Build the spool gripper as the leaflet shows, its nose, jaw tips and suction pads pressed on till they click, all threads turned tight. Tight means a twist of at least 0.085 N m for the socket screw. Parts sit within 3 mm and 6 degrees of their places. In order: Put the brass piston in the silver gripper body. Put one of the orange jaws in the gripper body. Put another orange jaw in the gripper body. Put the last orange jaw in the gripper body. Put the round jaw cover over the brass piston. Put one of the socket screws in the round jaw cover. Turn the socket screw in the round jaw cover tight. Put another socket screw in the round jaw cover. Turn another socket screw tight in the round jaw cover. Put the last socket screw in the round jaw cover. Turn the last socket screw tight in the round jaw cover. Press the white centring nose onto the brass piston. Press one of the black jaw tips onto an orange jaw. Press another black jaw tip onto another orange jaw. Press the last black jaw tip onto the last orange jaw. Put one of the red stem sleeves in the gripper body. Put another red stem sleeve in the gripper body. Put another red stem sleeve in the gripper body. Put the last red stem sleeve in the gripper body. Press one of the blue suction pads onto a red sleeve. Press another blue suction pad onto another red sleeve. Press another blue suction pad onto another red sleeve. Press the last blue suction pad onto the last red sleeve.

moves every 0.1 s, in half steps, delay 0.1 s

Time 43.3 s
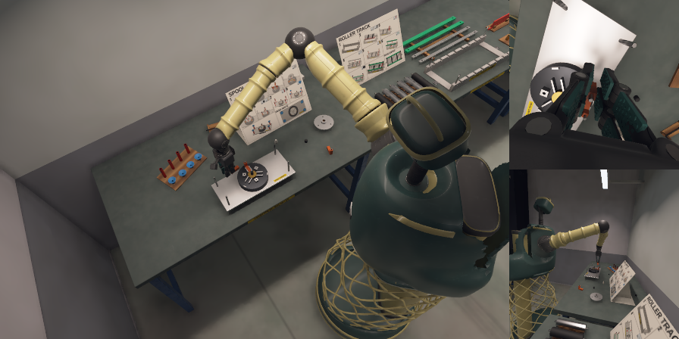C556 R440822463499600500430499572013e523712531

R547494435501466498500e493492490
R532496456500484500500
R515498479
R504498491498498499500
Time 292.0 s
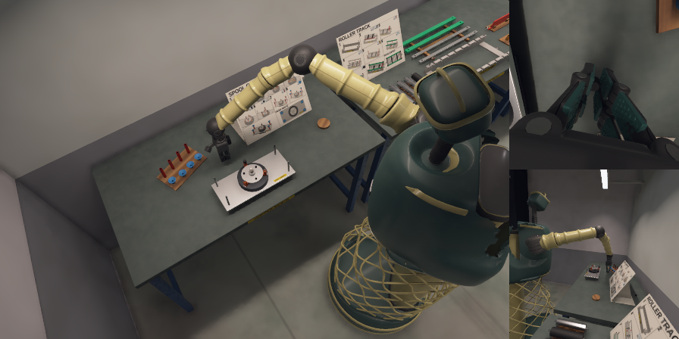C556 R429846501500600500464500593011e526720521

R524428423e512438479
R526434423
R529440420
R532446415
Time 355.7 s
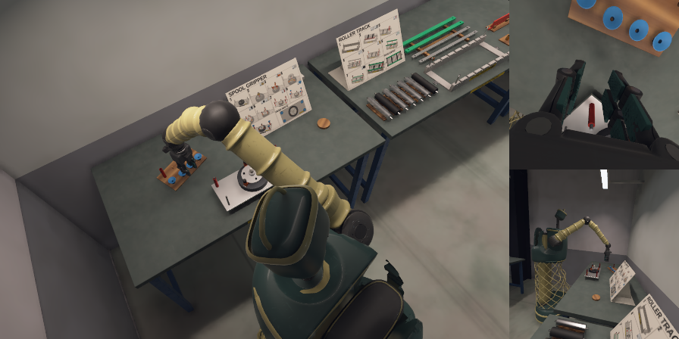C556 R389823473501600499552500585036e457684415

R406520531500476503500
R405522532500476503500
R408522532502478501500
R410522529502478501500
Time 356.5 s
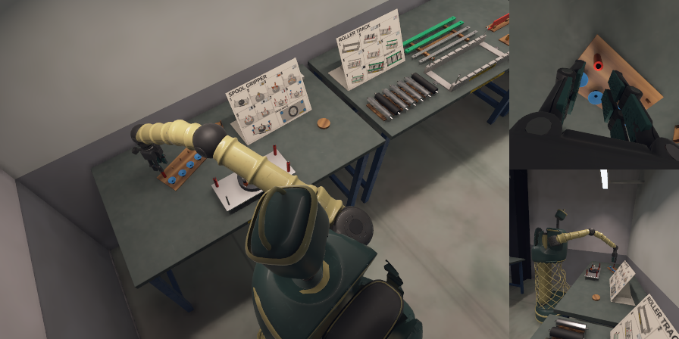C556 R350832486501600499523500597036e441724427

hold
hold
R500500500
R499504502
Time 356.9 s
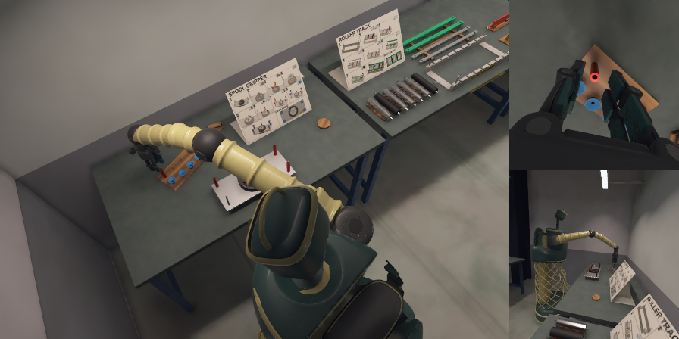C556 R349832487500600500523500597036e441725427

R502514501
R507526500
R507536500
R504540501
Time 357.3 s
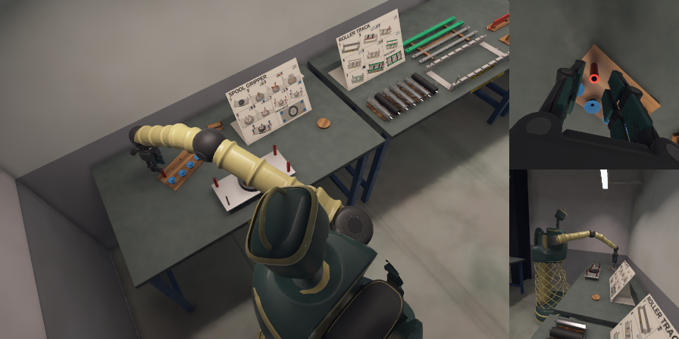C556 R349836487500600500523500597036e441727427

R503538500
R500530500
R501516498
hold
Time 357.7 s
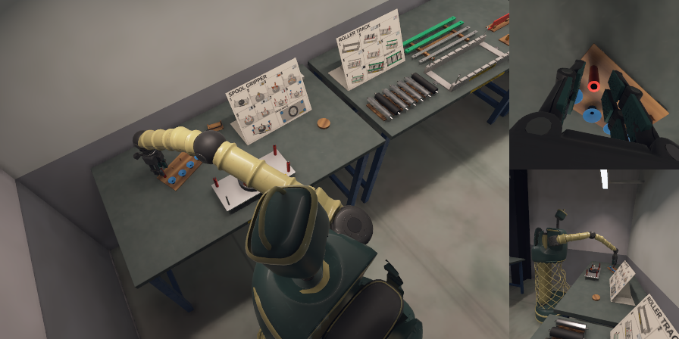C556 R350843487500600500523500597036e440731428

hold
R498498499500500500464
hold
R500500500
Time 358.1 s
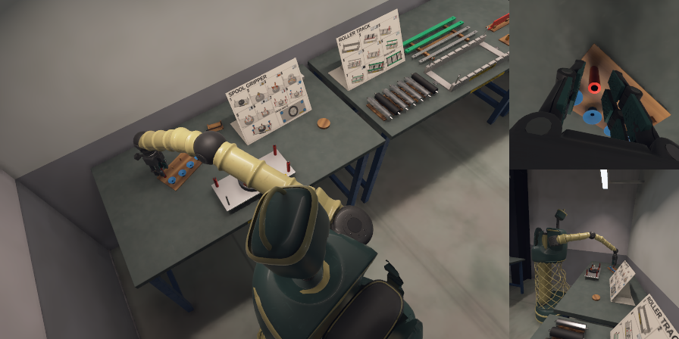C556 R350844487500600500523500597028e440731428

hold
hold
hold
R500476500
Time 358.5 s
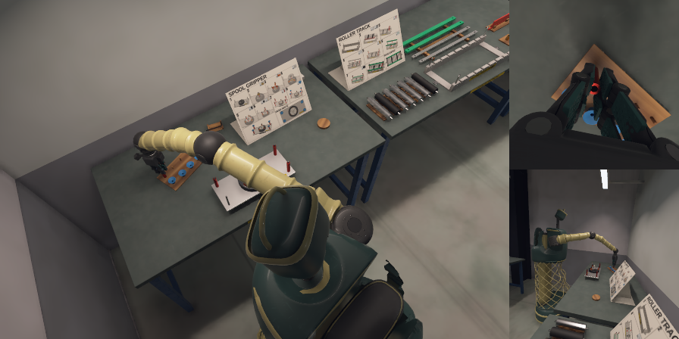C556 R350844487500600500523500597011e440731428

R505452496
R530440482
R557444465e523394472
R574448455
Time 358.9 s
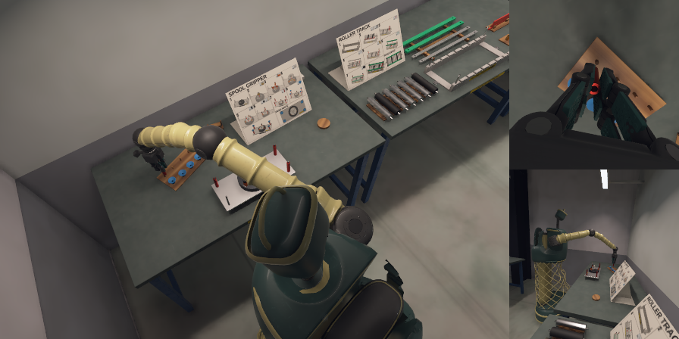C556 R356833483499600500523500597011e443715425

R582458448
R588466447
R589468449
R588470447
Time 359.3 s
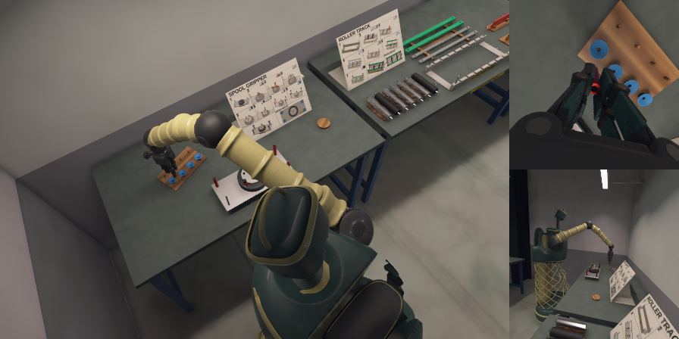C556 R372826474499600501522500597011e450697419

R588472447
R589474446
R589474446
R589474446
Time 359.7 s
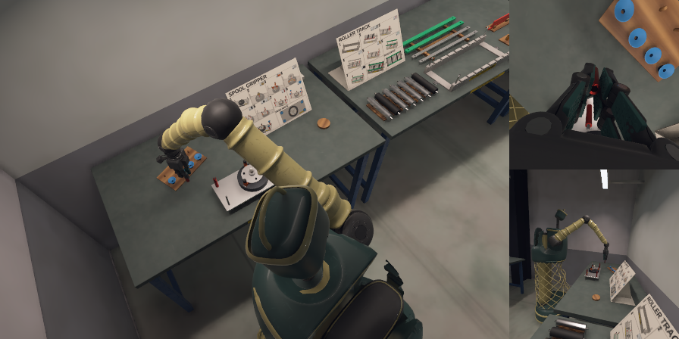C556 R393819460499600500522500597011e463675411

R589476446
R589478446
R589478446
R586478449
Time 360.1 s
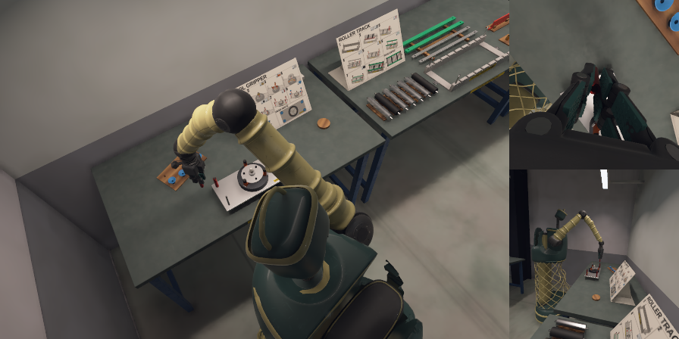C556 R409815450499600500522500598011e471665406

R581480450
R564484460
R544490473e520478475
R522496486e506490485
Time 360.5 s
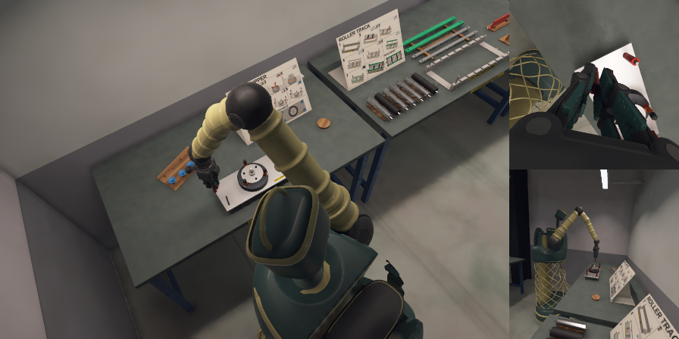C556 R426810440499600500522500598011e482654398

Re500498497
hold
hold
R519502491
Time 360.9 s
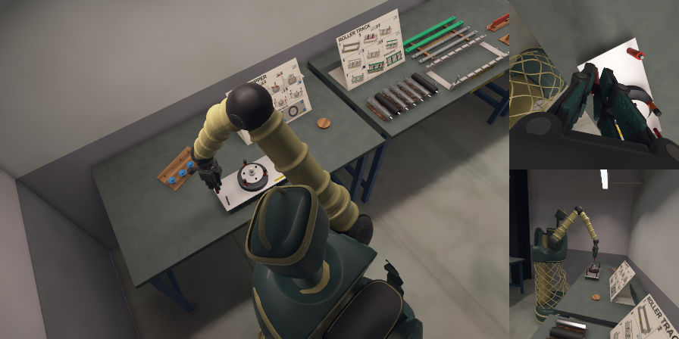C556 R427811439500600500522500598011e482654398

R538506485
R542516483
R531524488
R517528493
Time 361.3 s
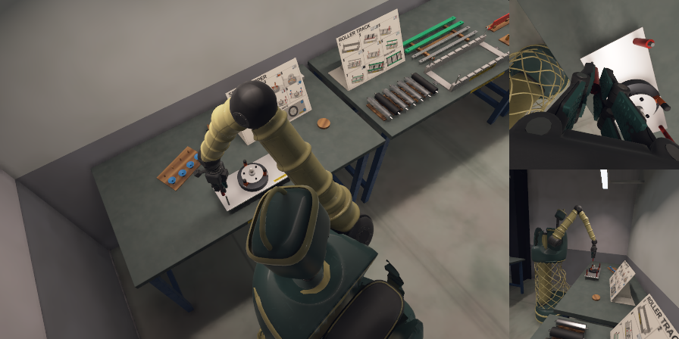C556 R434814436499600500522500598011e484653398

R505524496
R502520497
hold
hold
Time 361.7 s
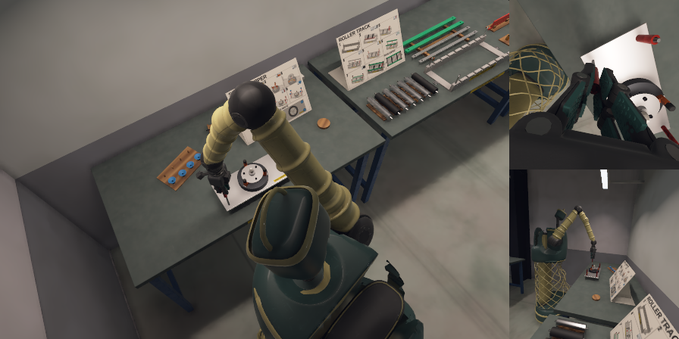C556 R435815436499600501522499598011e484653398

R503508500
R500496500
R485476504500500497500
R467458511
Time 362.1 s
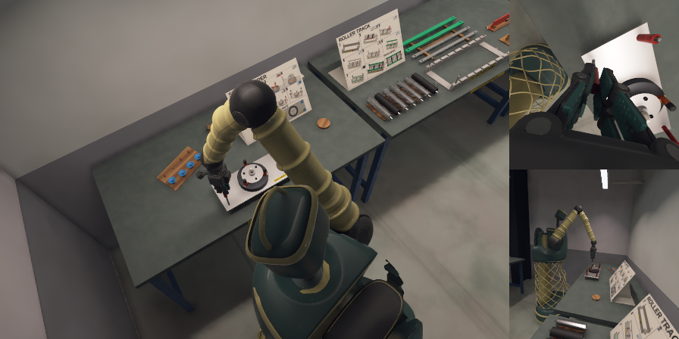C556 R434813437500600500522500598010e485653397

R461474513
R461500513
R476510510
R492504504
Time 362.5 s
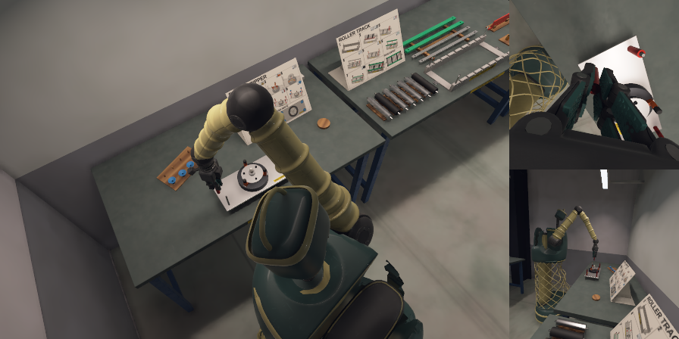C556 R427810439501600500522500598010e483654397

hold
hold
R519502491
R536508484
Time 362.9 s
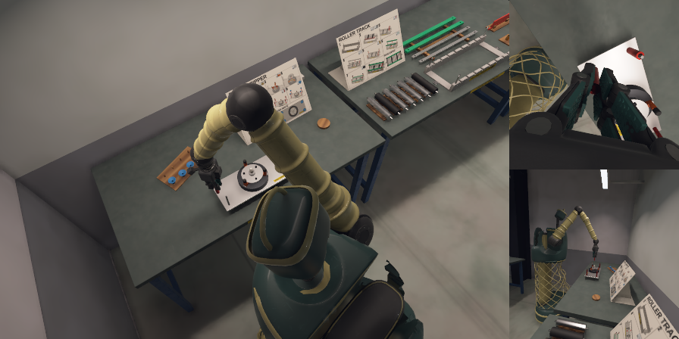C556 R428811439500600500522500598010e483654397

R542516483
R535524486
R517528493
R504524498
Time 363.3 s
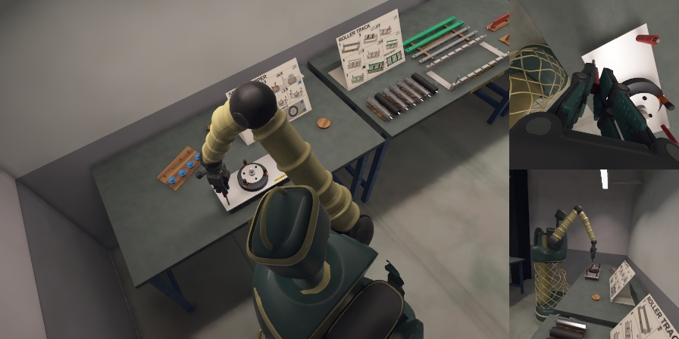C556 R435815436500600500522500598010e484654398

R498514499
hold
hold
R498522499
